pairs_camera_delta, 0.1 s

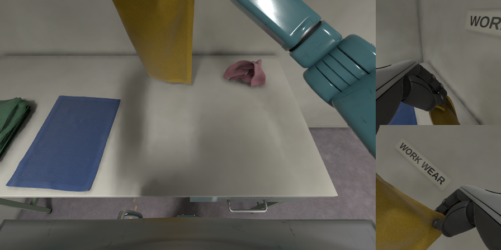R -6 -400 490, -18 -9 98, -22 -97 -13, 0, tips 12 45 122, 20 54 125, 4 57 125. L -243 -400 491, 11 -14 98, 98 15 -9, 0, tips 13 -43 123, 21 -51 124, 3 -55 126. Base. Head 0 57. Camera 1424, 0 -54 -84

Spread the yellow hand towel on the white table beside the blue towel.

R: position x=+0 y=+24 z=+6 rotation rx=-1.0 ry=-0.7 rz=-2.0 thumb thumb_x=+7 thumb_y=+24 thumb_z=-12 index index_x=+0 index_y=-19 index_z=-9 middle middle_x=+0 middle_y=-10 middle_z=-4 | L: position x=-1 y=+23 z=+7 rotation rx=-1.0 ry=+0.0 rz=+0.0 thumb thumb_x=+5 thumb_y=-28 thumb_z=-14 index index_x=-2 index_y=+16 index_z=-9 middle middle_x=+1 middle_y=+11 middle_z=-6 | base forward=+0 left=+0 turn_left=+0.0
